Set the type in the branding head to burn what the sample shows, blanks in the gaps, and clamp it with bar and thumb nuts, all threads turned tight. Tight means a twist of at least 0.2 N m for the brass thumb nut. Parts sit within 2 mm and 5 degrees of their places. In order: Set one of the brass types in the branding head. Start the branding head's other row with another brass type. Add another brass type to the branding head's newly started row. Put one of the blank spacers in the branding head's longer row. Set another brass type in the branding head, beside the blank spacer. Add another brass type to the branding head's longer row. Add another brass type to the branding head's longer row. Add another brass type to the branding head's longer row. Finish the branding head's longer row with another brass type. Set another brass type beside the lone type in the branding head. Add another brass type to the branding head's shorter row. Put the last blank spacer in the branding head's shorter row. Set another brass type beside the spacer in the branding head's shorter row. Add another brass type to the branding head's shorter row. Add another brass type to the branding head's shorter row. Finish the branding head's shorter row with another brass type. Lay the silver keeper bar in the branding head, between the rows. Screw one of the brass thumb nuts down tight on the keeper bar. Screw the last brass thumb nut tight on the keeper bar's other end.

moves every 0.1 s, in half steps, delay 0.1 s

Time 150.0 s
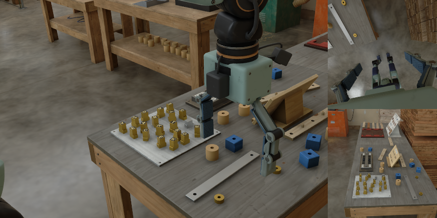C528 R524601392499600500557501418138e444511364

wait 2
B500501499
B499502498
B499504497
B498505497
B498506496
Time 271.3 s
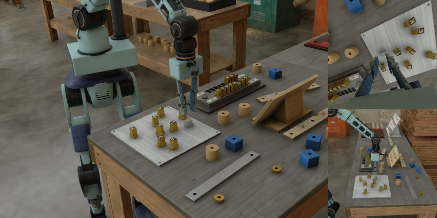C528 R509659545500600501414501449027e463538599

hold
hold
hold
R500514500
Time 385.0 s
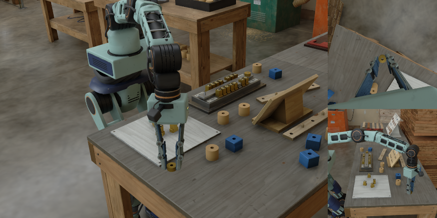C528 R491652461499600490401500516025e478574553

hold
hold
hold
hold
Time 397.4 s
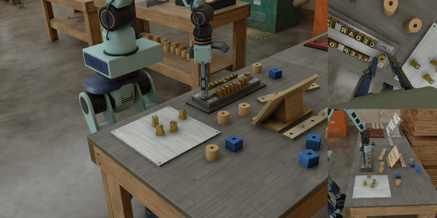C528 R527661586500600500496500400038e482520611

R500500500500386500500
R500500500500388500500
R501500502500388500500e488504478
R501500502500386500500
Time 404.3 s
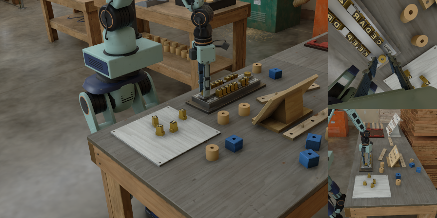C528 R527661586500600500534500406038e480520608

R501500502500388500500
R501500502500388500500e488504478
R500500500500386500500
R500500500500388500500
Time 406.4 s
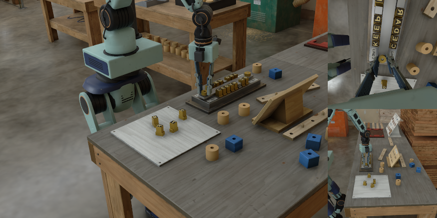C528 R527661587500600500582500443026e477521603

R498500499500616500500
R498502499501614502500
R498502499501616502500
R498502499501616502500
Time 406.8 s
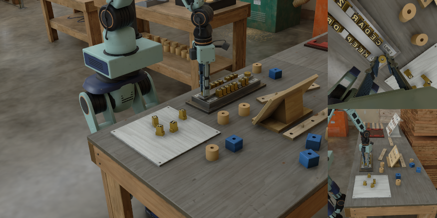C528 R527661586500600500509500400026e481520609

R498502499500616500500
R496502499500614500500
R496502499500616500500
R496502499501616502500
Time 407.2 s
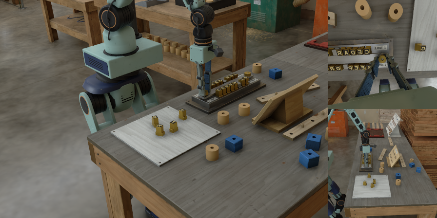C528 R527661586501600500430500429026e484520615

R496502499501616502500
R496500499500616500500
R496500499500616500500
R496500499500614500500
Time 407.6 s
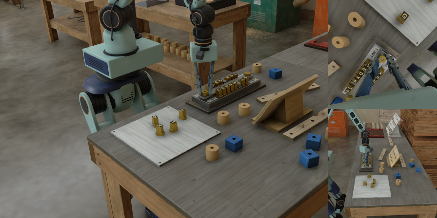C528 R527661587500600500400500509026e488520620

R496500499498616501500
R496500499498614501500
R498500499500616500500
R498500499500618500500
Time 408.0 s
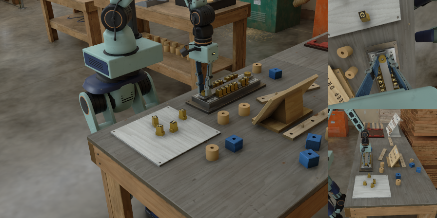C528 R527661587500600500442500581026e492522627

R497500497499594502500
R497500497499548502500
hold
hold
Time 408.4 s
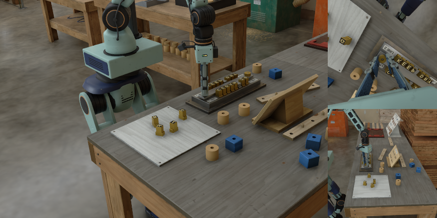C528 R527661587500600500503500600026e495523632

R500500500500500500500
hold
hold
hold
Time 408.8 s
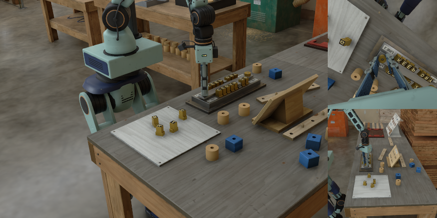C528 R527661587500600500505500600026e495523632

R500500500500498500512
hold
hold
hold
hold
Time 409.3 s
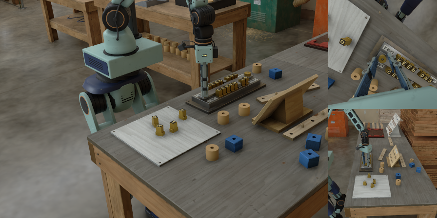C528 R527661587500600500504500600038e495523632

R498500499500466500500
R497500497500420500500
R497500497500394500500
R500500500500388500500
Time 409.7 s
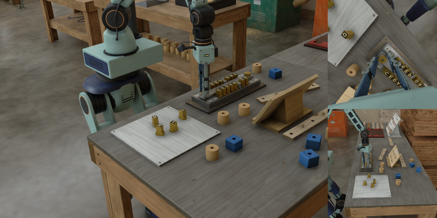C528 R527661587500600500475500597038e494522629

R501500502501386502500
R500500500500386500500
R502500499500386500500
R500500500500386500500
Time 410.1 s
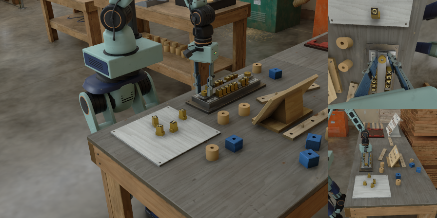C528 R527661586500600500411500546038e490521623

R500500500500388500500
R500500500500388500500
R500500500501388502500
R500500500501388502500
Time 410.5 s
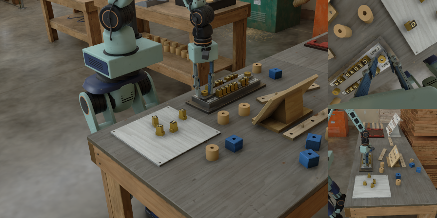C528 R526661586500600500407500462038e486520617

R502500501502388499500
R502500501502390499500
R500500500500388500500
R500500500500388500500
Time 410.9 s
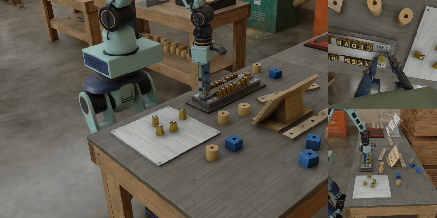C528 R527661586500600500467500406038e482520611

R500500500500388500500
R500500500500388500500
R501500502500388500500
R501500502500388500500
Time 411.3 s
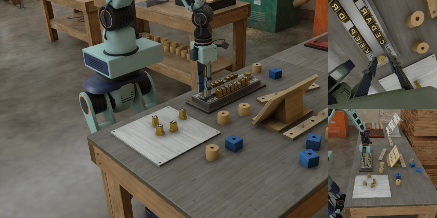C528 R527661586500600500549500413038e479521605

R501500502500386500500
R500500500500388500500e485506477
R500500500500388500500
R501500502500388500500
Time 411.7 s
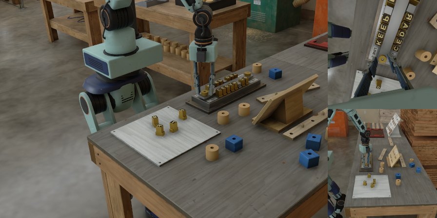C528 R527661586500600500598500480038e475522600

R500500500499412498500
R500500500500444500485
R500500500500474500500
hold
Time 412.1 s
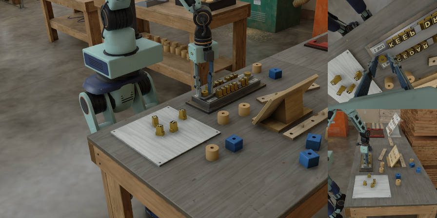C528 R527661586500600500590500543035e472523595

hold
hold
R500502500500534500496
R500502500502582499500
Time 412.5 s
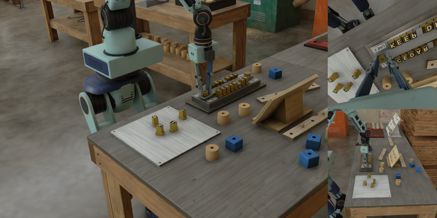C528 R527661586500600500588500547026e472523594

R500502500502608499500
R500502500500616500500
R500502500501616502500
R499502498501616502500
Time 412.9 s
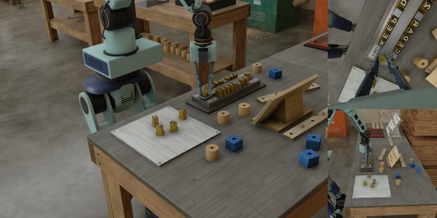C528 R527661586500600500597500477026e475522600

R499502498501616502500
R498502499501616502500
R498502499501616502500
R498502499499616502500
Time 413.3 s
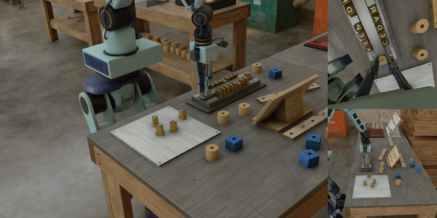C528 R527661586500600500545500411026e479521606

R498502499499616502500
R498502499500614500500
R496502499500614500500
R496502499500616500500
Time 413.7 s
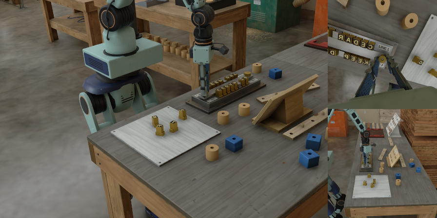C528 R527661586500600500460500408026e483520612

R496502499501618502500
R496502499501616502500
R496502499500614500500
R496502499500616500500
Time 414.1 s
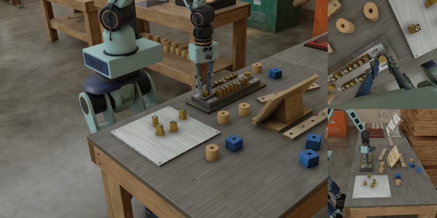C528 R527661586500600500404500472026e486520618

R496502499500616500500
R496502499498616501500
R496502499499616502500
R496502499501616502500
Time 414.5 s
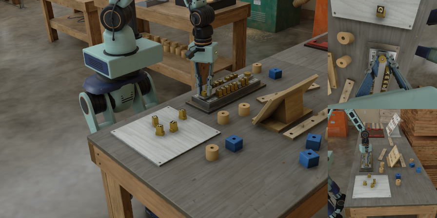C528 R527662587501600500416500555026e490521624

R498502499500616500500
R498500499498614501500
R497500497498582501500
R497500497498536501500
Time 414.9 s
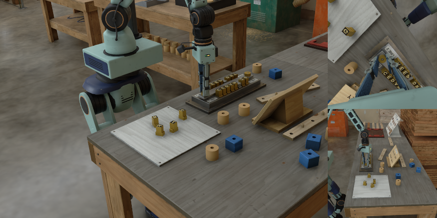C528 R527662587500600500488500599026e494523630

hold
hold
R500500500500500500500
hold
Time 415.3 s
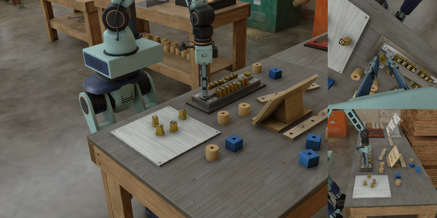C528 R527662587501600500504500600026e495523632

hold
hold
R500500500500498500512
hold
R500500500500500500500
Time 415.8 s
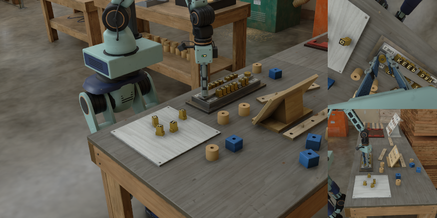C528 R527662587501600500504500600030e495523632

hold
R500500500500492500500
R498500499501452502500
R497500497501410502500
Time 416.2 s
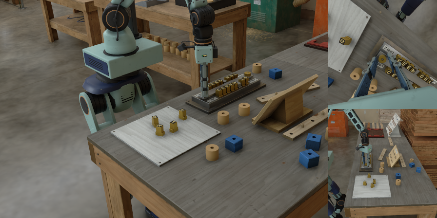C528 R527662587500600500497500600038e495523631

R499500498500390500500
R500500500500386500500
R500500500500386500500
R500500500500386500500
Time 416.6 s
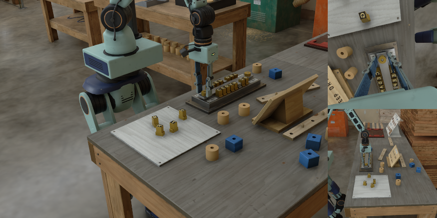C528 R526662586500600500425500566038e491522626

R500500500500388500500
R501500502500388500500
R500500500501388502500
R500500500501386502500
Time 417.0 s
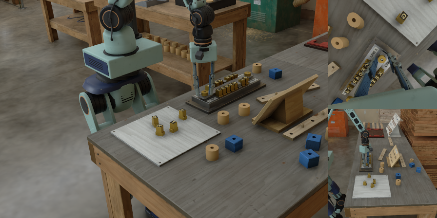C528 R526662586500600500401500488038e487520619

R502500499500388500500
R502500499502388499500
R500500500502388499500
R500502500500386500500
